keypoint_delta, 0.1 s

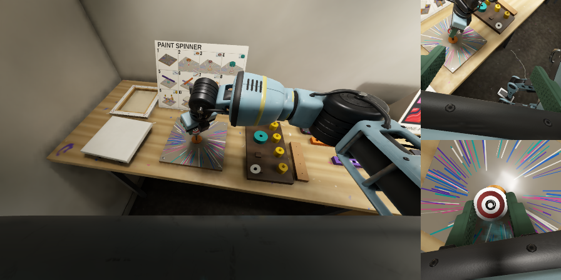R -57 420 371, -20 93 30, 85 1 53, 38. L -267 80 122, 75 58 31, 38 -1 -92, 110. Base. Head 0 53. Camera 506, 0 80 60, 100 0 0

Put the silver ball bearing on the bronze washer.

R500506500510500504493500494 L499500501 B500500500
